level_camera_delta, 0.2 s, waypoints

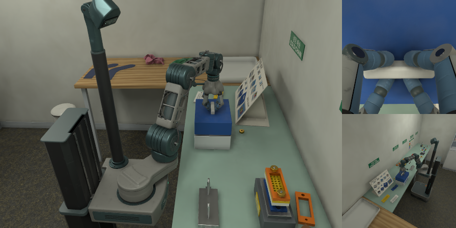R 182 751 1298, 1 100 1, 78 -1 63, 27, tips 0 -23 156, 23 0 157, 0 23 157, -23 0 157. Base. Camera 1789, -3 52 86, 100 5 0

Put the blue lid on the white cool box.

R500507500499501501485t500519490i470500482m500469481r531500482 B500500500
